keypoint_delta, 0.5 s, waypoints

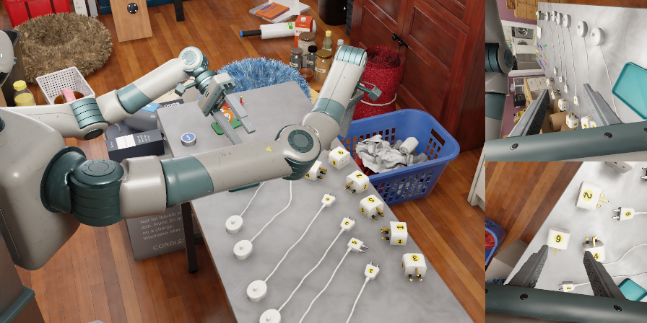R 234 1052 1318, -7 100 3, -70 -3 -72, 68. L -20 978 1244, 53 46 -71, -42 87 26, 65. Camera 1151, -2 65 76, 100 2 0

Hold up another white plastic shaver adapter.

R509530513520498489510502500 L503503490485492485482490485
